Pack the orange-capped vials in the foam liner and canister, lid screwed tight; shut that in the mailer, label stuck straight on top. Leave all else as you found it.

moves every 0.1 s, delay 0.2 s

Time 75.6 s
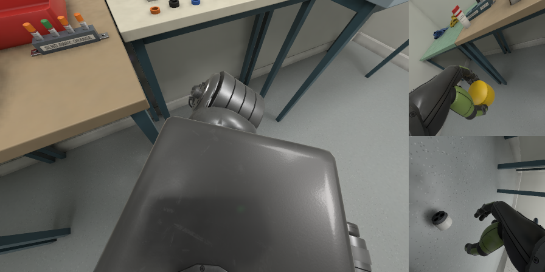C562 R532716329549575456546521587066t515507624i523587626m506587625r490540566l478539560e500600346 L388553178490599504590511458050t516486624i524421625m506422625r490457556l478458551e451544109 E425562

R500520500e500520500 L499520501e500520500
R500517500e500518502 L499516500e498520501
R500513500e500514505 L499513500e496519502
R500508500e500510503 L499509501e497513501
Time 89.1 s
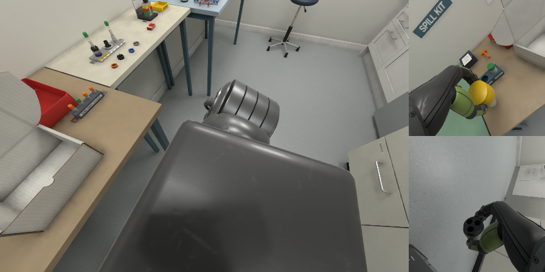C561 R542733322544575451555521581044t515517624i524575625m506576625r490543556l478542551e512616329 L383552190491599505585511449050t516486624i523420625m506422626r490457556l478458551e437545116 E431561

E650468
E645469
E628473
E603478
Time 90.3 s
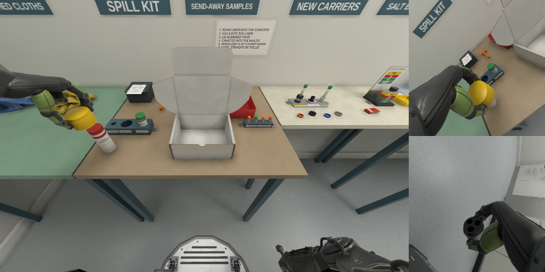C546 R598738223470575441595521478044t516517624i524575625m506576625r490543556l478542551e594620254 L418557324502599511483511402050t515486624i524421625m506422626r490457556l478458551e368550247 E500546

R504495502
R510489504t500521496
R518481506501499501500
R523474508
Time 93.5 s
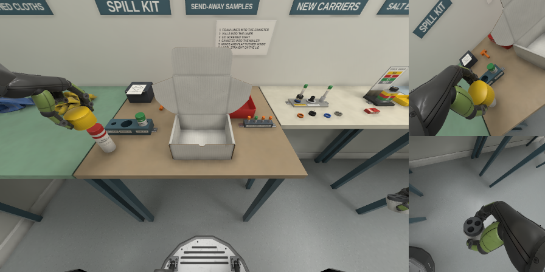C546 R657616291458589484574544551044t515517624i523575625m506575625r490543556l478542551e632546216 L418557324502599511483511402050t515486624i524420625m506422625r490457556l478458551e368550247 E500546

R485460529512491506500
R479465528513491507500
R471472525513491508500
R465477522513491507500 Lt502482497m500509498
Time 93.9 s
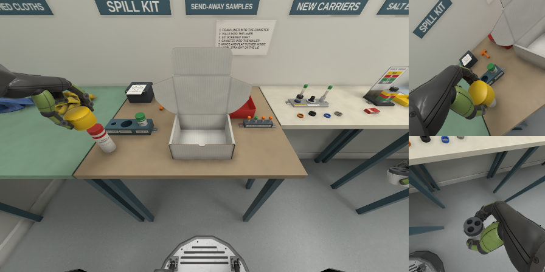C546 R652597304451587495561538569044t515517624i523575625m506575625r490543556l478542551e633549219 L418557324502599511483511402050t515486624i524420625m506422625r490457556l478458551e368550247 E500546

R458481520514490507500
R454485519515490508500
R453487519514490508500
R452488519514491507500
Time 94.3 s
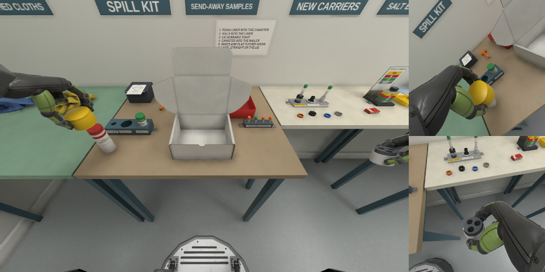C546 R636587315442581504546529584044t515517624i523575625m506575625r490543556l478542551e633550219 L418557324501599511483511402050t515486624i524420625m506422625r490457556l478458551e368550247 E500546

R451490518513491506500
R452494515511492506500e502506504
R451500513509493505500
R450505510507495504500
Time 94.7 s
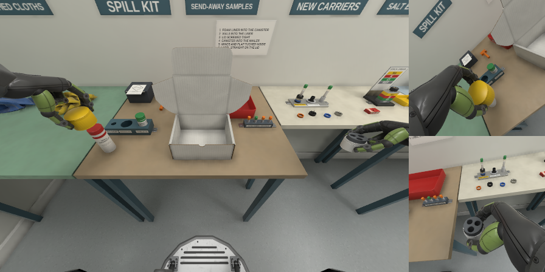C546 R615581323433573511530514594044t515517624i523575625m506575625r490543556l478542551e634551220 L418557324502599511483511402050t515486624i524420625m506422625r490457556l478458551e368550247 E500546

R449512507505497503500
R450516505504498502500
R450517505503498502500
R450518505502498501500
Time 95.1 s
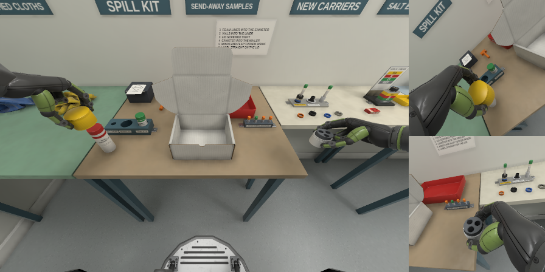C546 R595582327428568513522505597044t515517624i523575625m506575625r490543556l478542551e634552222 L418557324502599511483511402050t515486624i524420625m506422625r490457556l478458551e368550247 E500546

R455516504502498501500
R462512503502499501500
R473508502
R483505501501500501500
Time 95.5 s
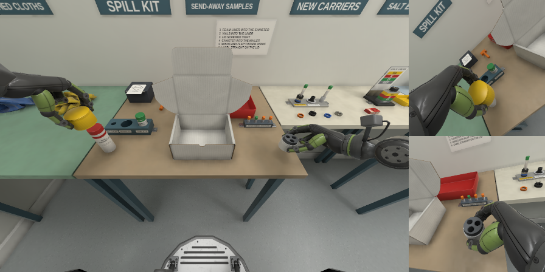C546 R571591329425565513519501598044t515517624i523575625m506575625r490543556l478542551e635552231 L418557324502599511483511402050t515486624i524420625m506422625r490457556l478458551e368550247 E500546

R493503500
hold
hold
hold
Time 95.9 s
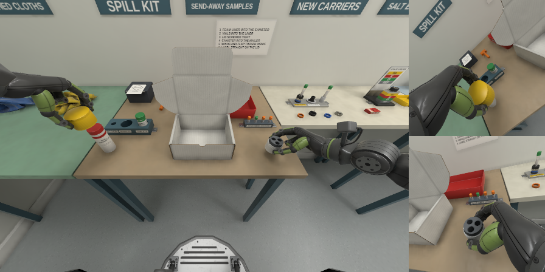C546 R563594330424564514518500598044t515517624i523575625m506575625r490543556l478542551e635553236 L418557324502599511483511402050t515486624i524420625m506422625r490457556l478458551e368550247 E500546

hold
hold
R501499501
hold
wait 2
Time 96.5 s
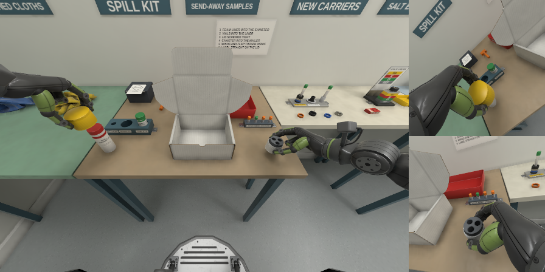C546 R563594330424564514518500598044t515517624i523575625m506575625r490543556l478542551e635553236 L418557324502599511483511402050t515486624i524420625m506422625r490457556l478458551e368550247 E500546

R500502500500499499500
R499506500
R499511499500500498500
R499514499501501497500
R499515500501500497500
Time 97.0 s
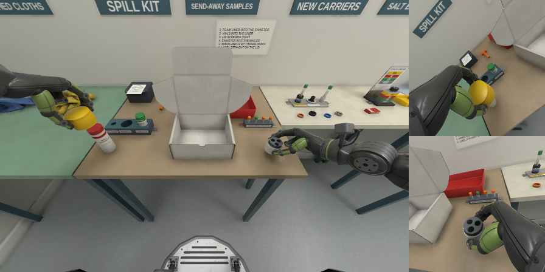C546 R563596330425565514518500598044t515517624i523575625m506575625r490543556l478542551e635553236 L418557324502599511483511402050t515486624i524420625m506422625r490457556l478458551e368550247 E500546

R499514500
R500511500500500499500
R500508500
R500505500
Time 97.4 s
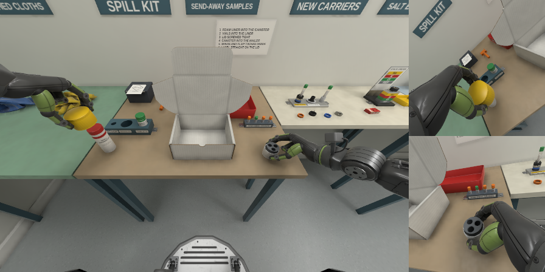C546 R562602329427567514518498598044t515517624i523575625m506575625r490543556l478542551e635554238 L418557324502599511483511402050t515486624i524420625m506422625r490457556l478458551e368550247 E500546

R501503500
hold
hold
R500500501500500500500
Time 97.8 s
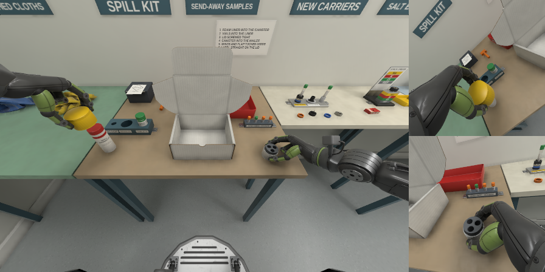C546 R563604330428567515518498598044t516517624i523575625m506575625r490543556l478542551e635554239 L418557324502599511483511402050t515486624i524420625m506422625r490457556l478458551e368550247 E500546

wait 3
R500500500
Rt500521496i500490498m499489497
hold
hold
Rt500520496
Rt500509499i500495500m500495499
Rt500499500i500501500m500501500
Rt500498500i500502500m500502500
Rt500496500i500504500m500504500
Rt499491500i500511500m500510500r500498502l500499502
Ri499509500r500499504l500499503
